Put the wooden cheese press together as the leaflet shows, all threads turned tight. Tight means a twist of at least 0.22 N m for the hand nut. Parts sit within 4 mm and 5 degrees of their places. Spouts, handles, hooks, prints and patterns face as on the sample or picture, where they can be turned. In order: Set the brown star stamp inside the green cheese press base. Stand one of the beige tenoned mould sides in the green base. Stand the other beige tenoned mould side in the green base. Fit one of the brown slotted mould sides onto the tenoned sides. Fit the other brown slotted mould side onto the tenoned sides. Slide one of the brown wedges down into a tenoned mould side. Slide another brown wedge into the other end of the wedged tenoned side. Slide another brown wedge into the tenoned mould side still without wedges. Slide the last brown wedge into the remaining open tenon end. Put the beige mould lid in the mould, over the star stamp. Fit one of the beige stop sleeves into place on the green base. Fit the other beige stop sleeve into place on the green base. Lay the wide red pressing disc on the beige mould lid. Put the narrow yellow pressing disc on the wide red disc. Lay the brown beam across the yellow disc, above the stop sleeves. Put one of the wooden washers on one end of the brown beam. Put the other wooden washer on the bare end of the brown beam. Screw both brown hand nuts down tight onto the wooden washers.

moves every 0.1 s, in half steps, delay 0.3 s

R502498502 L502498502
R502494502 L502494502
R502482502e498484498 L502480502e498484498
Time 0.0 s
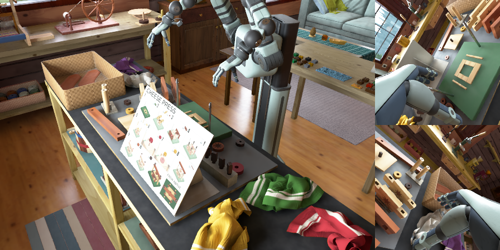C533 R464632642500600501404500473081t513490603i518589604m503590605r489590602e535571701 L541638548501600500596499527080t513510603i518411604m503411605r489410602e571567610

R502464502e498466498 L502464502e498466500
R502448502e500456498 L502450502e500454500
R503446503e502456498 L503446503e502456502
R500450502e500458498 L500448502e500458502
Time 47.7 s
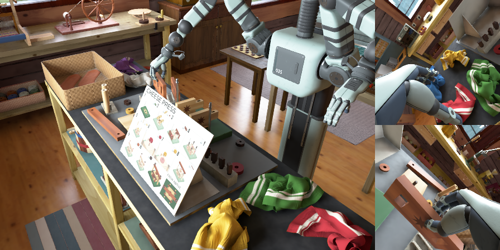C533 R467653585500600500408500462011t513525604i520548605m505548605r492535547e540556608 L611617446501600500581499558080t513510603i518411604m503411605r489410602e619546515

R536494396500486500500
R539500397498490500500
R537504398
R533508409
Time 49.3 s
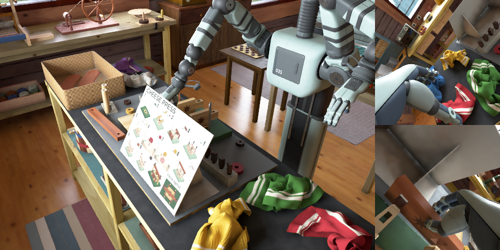C533 R482669537501600499415500447011t513525604i520549605m505548605r492536547e538565577 L611618446501600501581499558080t513510603i518411604m503411605r489410602e619546515

hold
R500498502
hold
R501498504
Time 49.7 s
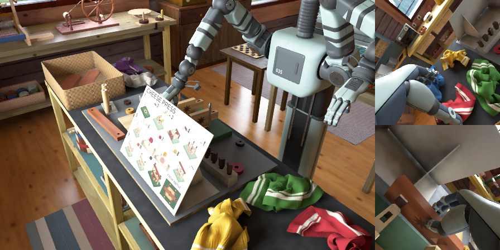C533 R482669537500600499415500447011t513525604i520548605m505548605r492536547e538565577 L612618446501600500581499558080t513510603i518411604m503411605r489410602e619546515

hold
hold
hold
R503504503504500499500
R505512505508498498500
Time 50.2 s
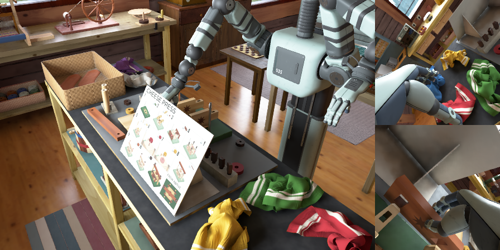C533 R482669538501600499415500447011t513525604i520548605m505548605r492536547e538565577 L611618446501600501581499558080t513510603i518411604m503411605r489410602e619546515

R510514506
R510510508
R510508506
R505506505
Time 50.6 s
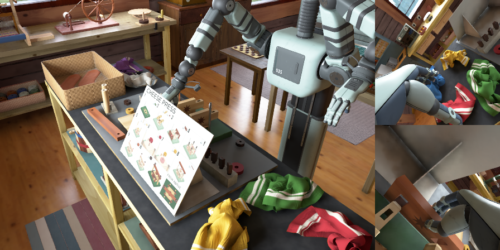C533 R483671538501600503416503447011t513525604i520548605m505548605r492536547e538566576 L611618446501600500581499558080t513510603i518411604m503411605r489410602e619546515

R505504503t500519493m500489494
hold
hold
R500496500
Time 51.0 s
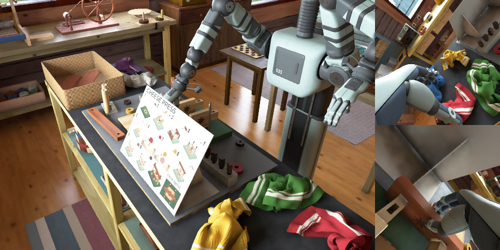C533 R484673539501600503416503446011t513525604i520548605m505548605r492536547e538567576 L611618446501600500581499558080t513510603i518411604m503411605r489410602e619546515

hold
R500496500
hold
R505496503
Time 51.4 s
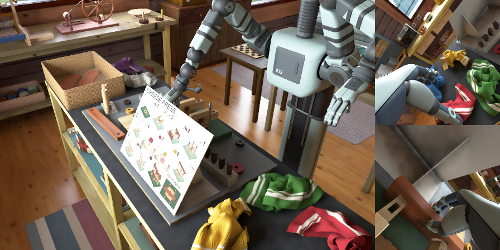C533 R484673539501600503416503446011t512525604i520548605m507548605r492536547e538567576 L611618446501600500581499558080t513510603i518411604m503411605r489410602e619546515

R510498506
R512498508
R512498508t502520493m498490495
R514496509
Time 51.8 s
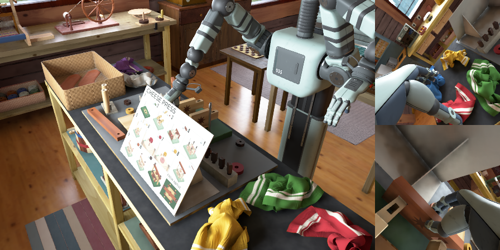C533 R484673539501600503416503446011t512525604i520548605m507548605r492536547e538566576 L611618446501600501581499558080t513510603i518411604m503411605r489410602e619546515

R517496513
R521496514
R524498515
R526498517
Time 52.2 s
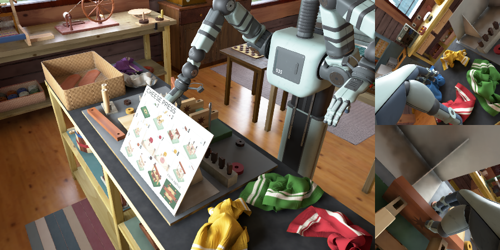C533 R486673540501600503416503446011t512525604i520548605m506548605r492536547e539565576 L611618446501600501581499558080t513510603i518411604m503411605r489410602e619546515

R526496517
R521496514
R514498509
R508498507
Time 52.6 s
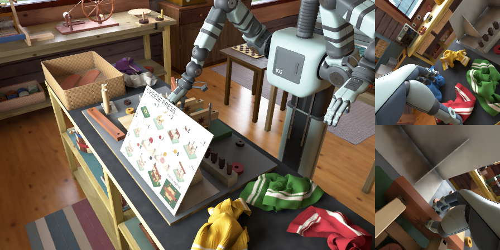C533 R491673544501600503416503446011t512525604i520548605m506548605r492536547e541563578 L611618446501600501581499558080t513510603i518411604m503411605r489410602e619546515

R505498503
hold
hold
hold
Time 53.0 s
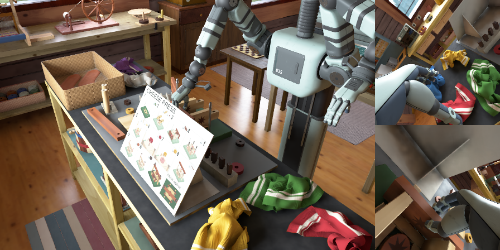C533 R494673545501600503416503447011t512525604i520548605m506548605r492536547e541562578 L611618446501600501581499558080t513510603i518411604m503411605r489410602e619546515

Rt502515496i499493498m499492496
Rt500505499i499498499m500497499
Rt500499500i500501500m500501500
hold
Ri500501500m500501500
R502494502t500499500m500501500
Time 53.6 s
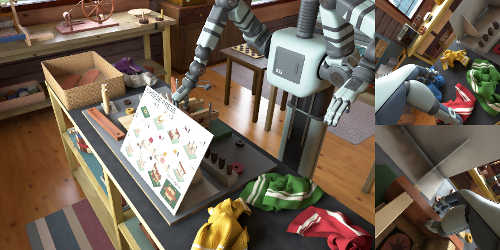C533 R494673545501600503416503447012t513524605i520548605m506548605r492536547e541562578 L611618446501600501581499558080t513510603i518411604m503411605r489410602e619546515

R502474502t500497500i500503500m500503500
R502448502t500494500i500508500m500508500r500499502
R503428505500490502500t500492500i500511500m500511500r500498505
R507418513502478502500t500491500i500512500m500512500r500498506
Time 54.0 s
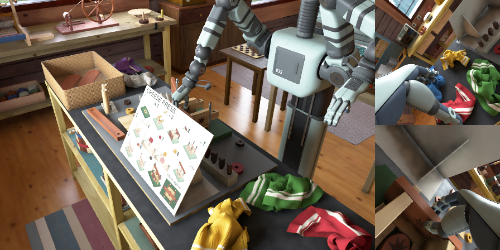C533 R494672545501600503416503446016t513522605i520550605m506550605r492536547e541562578 L611618446501600500581499558080t513510603i518411604m503411605r489410602e619546515

R514420526502462502500t500495500r500499505
R519428541502448502500t500498500i500505500r500500504
R520446555503442503500m499502500r500500503
R520462563503440503500t500501500
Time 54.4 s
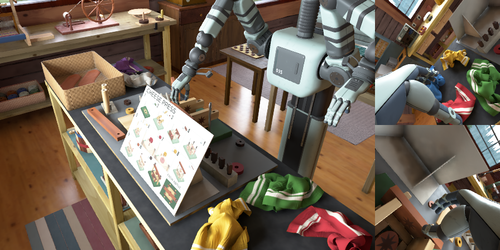C533 R495657546500600504422502438036t512514605i520562605m506562605r492534552e548554585 L612618446501600501581499558080t513510603i518411604m503411605r489410602e619546515

R516476564501440504500
R514486562501440504500
R510496563501440504500
R508502562501440504500
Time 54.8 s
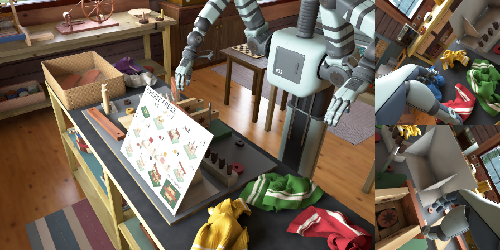C533 R499646559495600504458502409039t512513605i520565605m505565605r492534555e552548607 L611617446501600501581499558080t513510603i518411604m503411605r489410602e619546515

R505506560501440504500
R503508559501440504500
R500512557499440504500
R498514558499440504500
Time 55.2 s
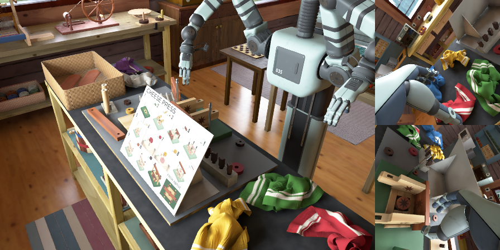C533 R500646570492600502495501400039t512514605i520565605m505565605r492534555e550550616 L611618446501600501581499558080t513510603i518411604m503411605r489410602e619546514

R496518556499440504500
R494518555499440504500
R493520553498440502500
R491522551497440503500
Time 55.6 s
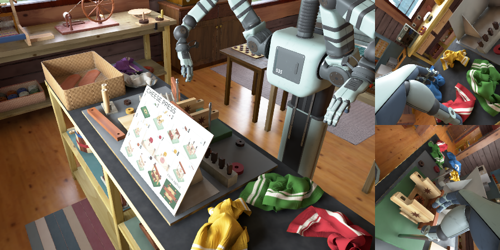C533 R500649582489599497537501407039t512514605i520565605m505565605r492534555e544555622 L611617446501600500581499558080t513510603i518411604m503411605r489410602e619546514

R487524552497440503500
R485524554497440503500
R483526553497442503500
R481528553497442503500
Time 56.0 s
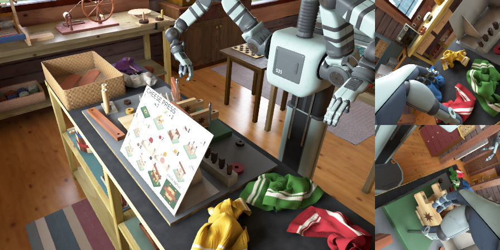C533 R497653593490599489573500432039t512514605i520565605m505565605r492534555e536562622 L611617446501600500581499558080t513510603i518411604m503411605r489410602e619546514

R478530556496440501500
R476532559498440500500
R473534561498442500500
R469536564496444501500
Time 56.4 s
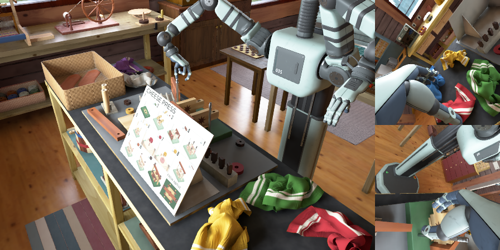C533 R493660606495598482597500474039t512514605i520565605m505565605r492534555e526574620 L611617446501600500581499558080t513510603i518411604m503411605r489410602e619546515

R470532560496454501500
R476526550498466500500
R488514529500482500500
hold
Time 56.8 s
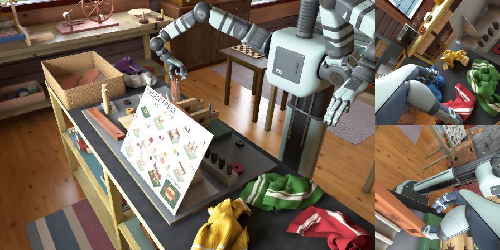C533 R486667619503598479599500513039t512514605i520565605m505565605r492534555e519587620 L611617446501600500581499558080t513510603i518411604m503411605r489410602e619546515

hold
hold
hold
hold
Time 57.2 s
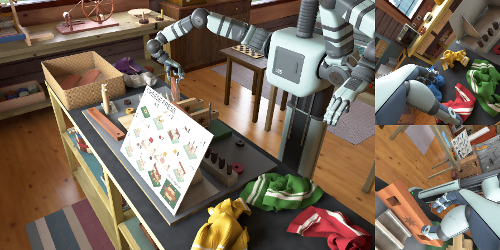C533 R485669623505598479598499521039t512514605i520565605m505565605r492534555e518591621 L611617446501600500581499558080t513510603i518411604m503411605r489410602e619546514

R504498499
R506498499
hold
hold
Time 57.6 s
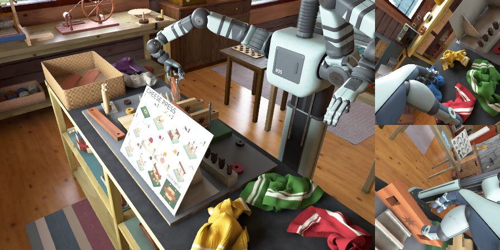C533 R485670623505598479598499521039t512514605i520565605m505565605r492534555e518591621 L611617446501600500581499558080t513510603i518411604m503411605r489410602e619546515

hold
hold
R502516498500498502500t500504500i500496500m500497500
R499532496t500506500i500495500m500495500e489534496
R501540496500498502500i500495500
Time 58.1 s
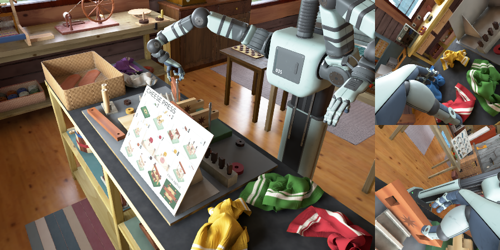C533 R485669622505598479598499521039t512514605i520565605m505565605r492534555e518591621 L611617446501600500581499558080t513510603i518411604m503411605r489410602e619546515

R502538498t500505500i500495500m500495500
R504524499t500505500i500495500m500495500
Rt500505500i500494500m500495500
Rt500505500i500494500m500495500
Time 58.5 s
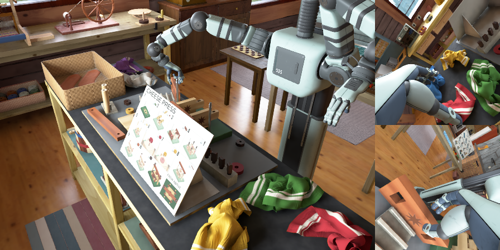C533 R484676622504598480598500522029t513519605i520560605m505561605r492534555e516597619 L611617446501600500581499558080t513510603i518411604m503411605r489410602e619546515

Rt500505500i500494500m500495500
Rt500505500i500494500m500495500
Rt500505500i500494500m500495500
Rt500501500i500499500m500495500
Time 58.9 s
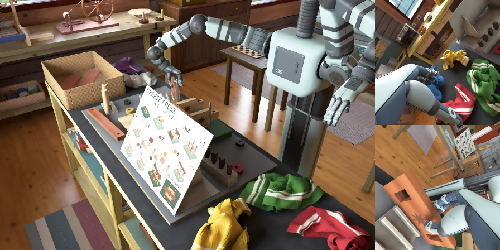C533 R484678622504598480598501522018t513524605i520554606m505555605r492534555e515597619 L611617446501600500581499558080t513510603i518411604m503411605r489410602e619546515

Rt500507498i499496499m500498499
Rt501515495i498493497m500496497r500500498
R502500500t502522492i498489496m500493496
R502486500t502522492m500491496r500500497
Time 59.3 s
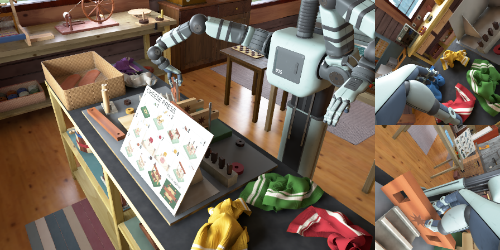C533 R484678622504598480598501522013t513525605i521551606m505551606r492534555e515597619 L611617446501600500581499558080t513510603i518411604m503411605r489410602e619546515

R504462499i498488496
R507446496r500500498
R514446491500498500500r500500498
R528448479500494500500t503521492m499490496r500500498
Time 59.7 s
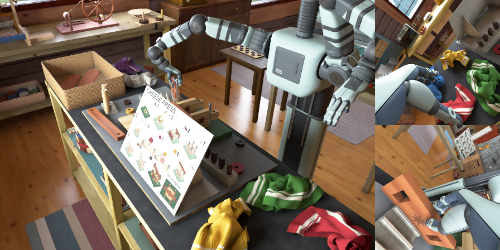C533 R484678622504598480598500522011t512527605i521550606m505551605r492534553e516597619 L611617446501600500581499558080t513510603i518411604m503411605r489410602e619546515

R547444463500490500500
R562440449500488500500r500500498e526426416
R573438443500486500500e540418395
R577442440500484500500e551426390
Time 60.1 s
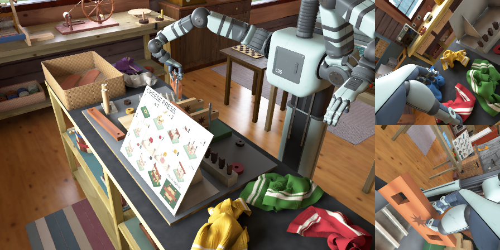C533 R488666619504598480597501525011t512527605i521550606m506551605r492534550e519585615 L611617446501600500581499558080t513510603i518411604m503411605r489410602e619546514

R578446438500482500500t504521492m499490495r500501498e559438395
R575458432500480498500e563452406
R571472425502480498500e565464414
R570486417502482498500
